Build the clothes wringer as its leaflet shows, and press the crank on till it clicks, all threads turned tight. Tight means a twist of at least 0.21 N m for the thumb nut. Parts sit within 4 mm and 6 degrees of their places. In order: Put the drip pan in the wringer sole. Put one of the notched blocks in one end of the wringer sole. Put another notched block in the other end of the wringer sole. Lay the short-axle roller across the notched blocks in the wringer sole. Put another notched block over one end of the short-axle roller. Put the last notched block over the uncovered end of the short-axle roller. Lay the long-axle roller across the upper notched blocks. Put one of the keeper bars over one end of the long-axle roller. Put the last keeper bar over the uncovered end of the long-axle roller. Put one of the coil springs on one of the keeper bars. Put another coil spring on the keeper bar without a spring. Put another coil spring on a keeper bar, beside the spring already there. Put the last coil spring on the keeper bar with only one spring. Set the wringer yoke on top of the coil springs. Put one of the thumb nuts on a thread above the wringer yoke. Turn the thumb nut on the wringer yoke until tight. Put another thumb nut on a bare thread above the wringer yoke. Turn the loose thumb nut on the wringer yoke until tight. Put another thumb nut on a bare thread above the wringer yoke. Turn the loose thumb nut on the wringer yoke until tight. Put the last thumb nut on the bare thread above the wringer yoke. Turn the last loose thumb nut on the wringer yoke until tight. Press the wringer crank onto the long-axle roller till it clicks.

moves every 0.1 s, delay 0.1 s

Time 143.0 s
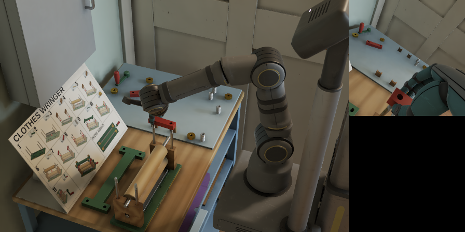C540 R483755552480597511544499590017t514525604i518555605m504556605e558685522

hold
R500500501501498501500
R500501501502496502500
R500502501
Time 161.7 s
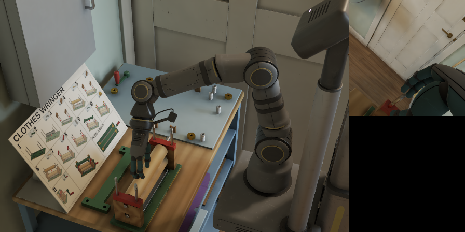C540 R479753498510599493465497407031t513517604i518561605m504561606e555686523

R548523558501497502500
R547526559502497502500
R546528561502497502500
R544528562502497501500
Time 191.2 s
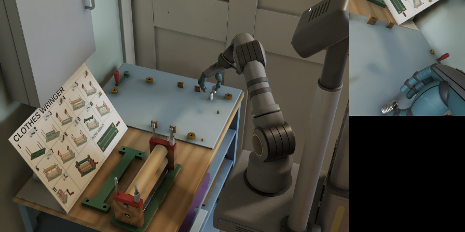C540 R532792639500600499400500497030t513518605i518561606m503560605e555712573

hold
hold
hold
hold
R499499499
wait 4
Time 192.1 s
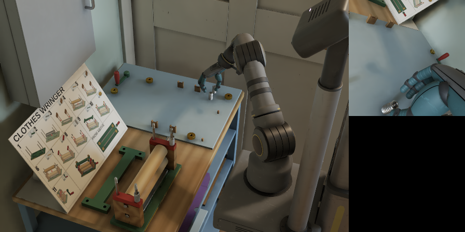C540 R532792639500600500400500497030t513518605i518561606m503560605e555711573

R500503500t500504499i499497499m500499499
R500506500t500507499i499495499m500498499
R500512499t500502500i500498500m500499500
R500516499t500504499i500497499m500499500
R499517499m500499500
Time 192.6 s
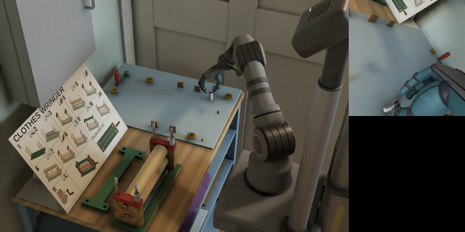C540 R532794639500600500400500497023t513523604i518557605m503559605e555712573

R499514500t500498500i500501500m500499500
R499509500i500502501
hold
hold
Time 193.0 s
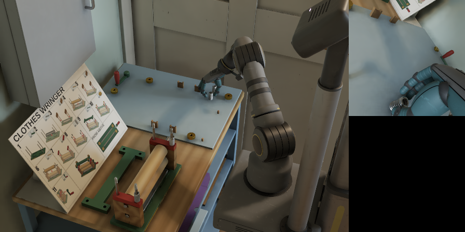C540 R532798639500600500400500497023t513522604i518558605m503558605e555714574

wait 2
Rt500504501i500495500m500496501
hold
Rt500504500i500495500m500495500
Rt500505500i500494500m500494500
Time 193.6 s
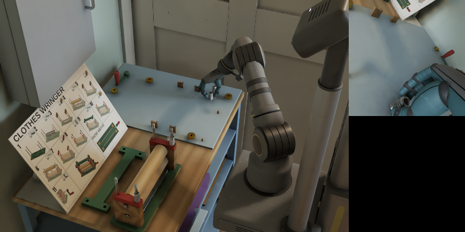C540 R532799639500600500400500497019t513523605i518554605m503555606e555714574

Rt500505500i500495500m500494500
Rt500505500i500494500m500494500
Rt500499500i500497500m500494500
Rt500505499i500497499m500498499
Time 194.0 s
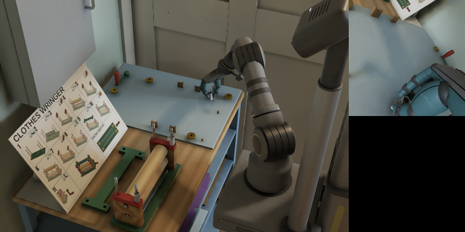C540 R532799639500600500400500497010t513526605i518549606m503550606e555714574

Rt500508497i500497498
Rt500510497i500496498m501498498
Rt500509498
Rt500507499
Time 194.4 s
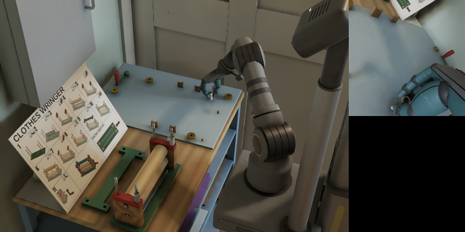C540 R532799639500600500400500497009t513527605i518548605m503549606e555714574

R500497500
R500492500
R499485499
R498477497
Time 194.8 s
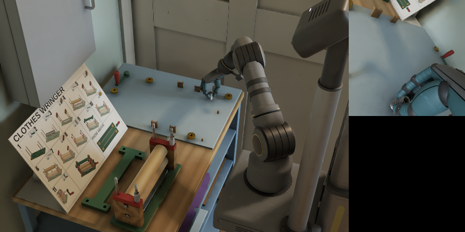C540 R532798639500600500400500497009t513527605i518548605m504549606e555714574

R494468491
R490462484500501500500
R483459472
R477459461500502500500
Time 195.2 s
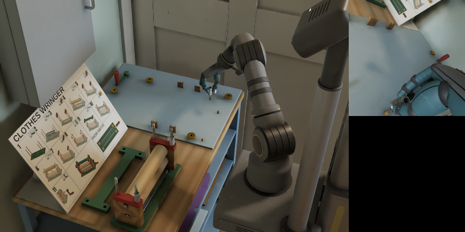C540 R531790637500600500400500498009t513527605i518548605m504549606e555709570

R471462450500503500500
R467465443500503500500
R465468438499503500500t501508498
R464469437499503500500
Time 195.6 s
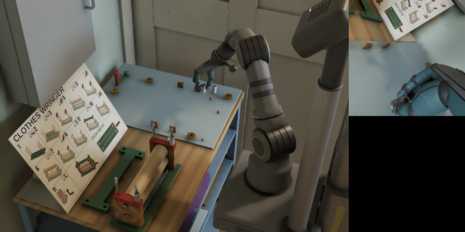C540 R523778624500600501400500501009t513527605i518548605m504549606e554697557

R463470436499503500500
R463470436499504500500
R462470436
R463470437500503500500
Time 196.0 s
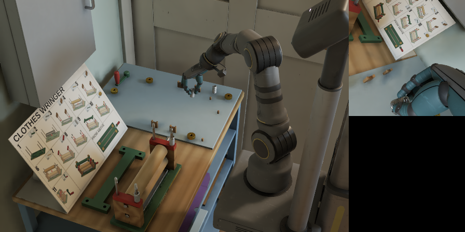C540 R512769605500600500400500504009t513527605i518548605m504549606e559688539

R463470437500503500500
R463470437500504500500
R463470437
R463470437499503501500
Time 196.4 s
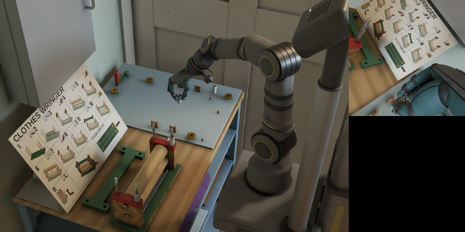C540 R500760585500600501400500508009t513527605i518548605m504549606e568684526

R463472438499503501500
R465476439499504501500
R468484445
R473492454500503500500
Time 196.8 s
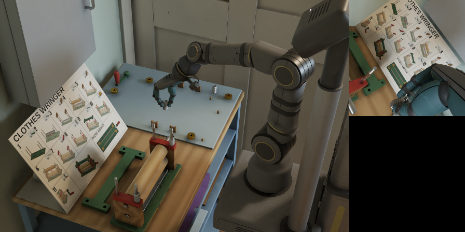C540 R489751566500600500401500511009t513527605i518548605m504549606e574684519

R480499467
R486504478
hold
hold
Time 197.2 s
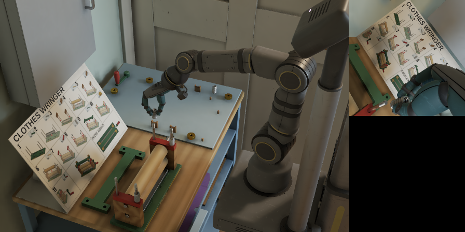C540 R482750554500600500401500514009t513527605i518548605m504549606e575685516

hold
R500501500
hold
hold
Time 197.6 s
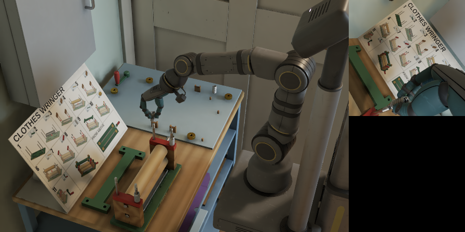C540 R481750552500600500401500514009t513527605i518548605m504549606e575685517

R499503501500501498500
R499507501500501496500
R498511501
R499512500500500497500
R499510501
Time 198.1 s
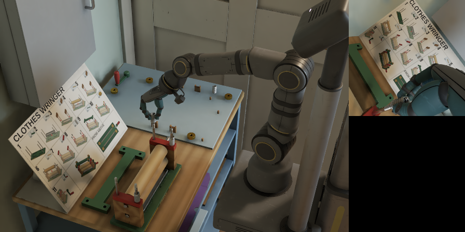C540 R481752552503600500401502514009t513527605i518548605m504549606e574684517

R500506500
hold
hold
hold
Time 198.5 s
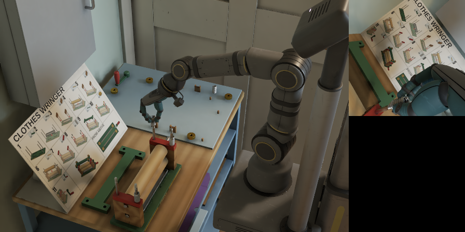C540 R481755552504600500401504514009t513527605i518548605m504549606e573684518

R500502501
R500505501
R499512501
R499518501
R500526501
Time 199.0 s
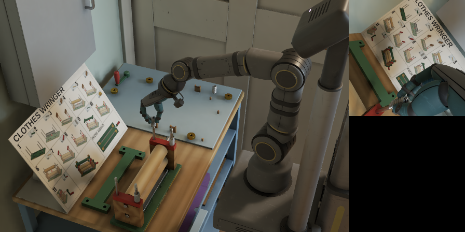C540 R481756552504600500401504514009t513527605i518548605m504549606e572684518

R500532501
R500533500
R500530500
R500522500
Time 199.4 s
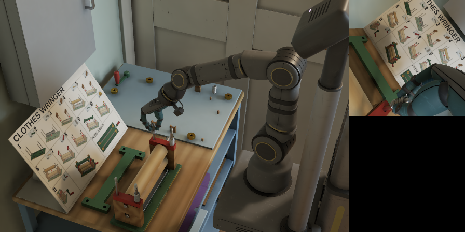C540 R481764552504600500401504514009t513527605i518548605m504549606e570684520

R500514501
R500508501
hold
hold
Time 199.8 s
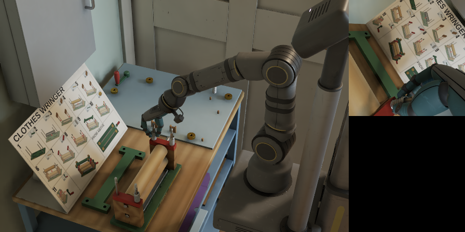C540 R481770552504600500401504514009t513527605i518548605m504549606e567684522

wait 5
R500501501
hold
hold
hold
Rt500504499i500498500m500498500
R499500501t500499500i500499500m500500501
R500496501i500501500m500501500
R500492501t500498500i500502500m500502500
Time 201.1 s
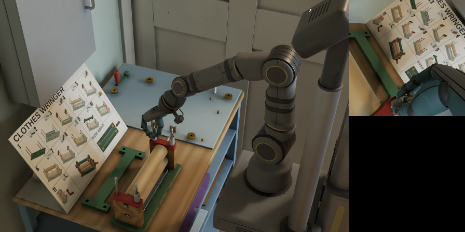C540 R481771552504600500401504514010t513526605i519549606m504549607e567684522

R500483501t500498500i500503500m500503499
R500475501t500497500i500503500m500503500
R500467505t500494499i500508499m500508499
R502464512t500494499i499509499m500508499
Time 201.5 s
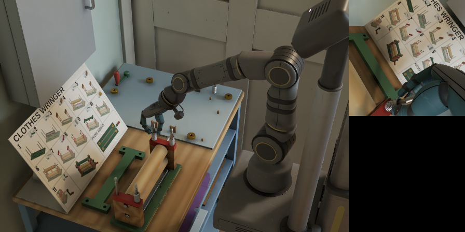C540 R481766553504600500401504514016t513523605i519552606m504553606e569684521

R506468525i499507500
R511477540500501500500m500503500
R516491556
R521504569500502501500
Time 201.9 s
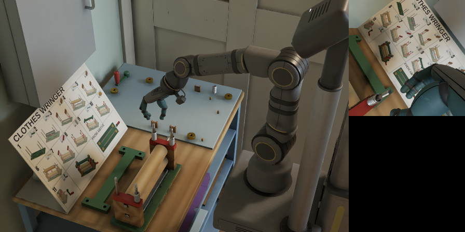C540 R483756560504600500401504515029t513518604i518560605m504560605e571684520

R525514577
R528521581500502501500
R531525582500502501500
R534527582
